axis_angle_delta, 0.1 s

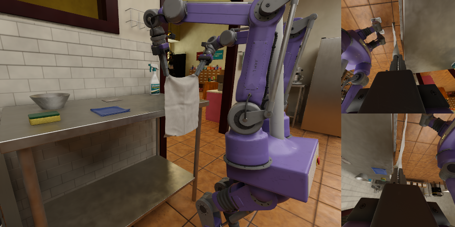R 315 -32 1094, 4 62 -78, -100 0 -5, 2. L 316 219 1096, 4 -35 -94, 100 0 5, 2. Camera -283 774 1102, 69 -68 -25, -70 -71 2

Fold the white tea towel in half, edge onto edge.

right position: 3.3 0.0 -2.9; rotation: -0.11 0.99 0.00 1.8; gripper: 0.0
left position: 3.3 0.0 -2.9; rotation: 0.19 0.98 0.01 1.8; gripper: 0.4
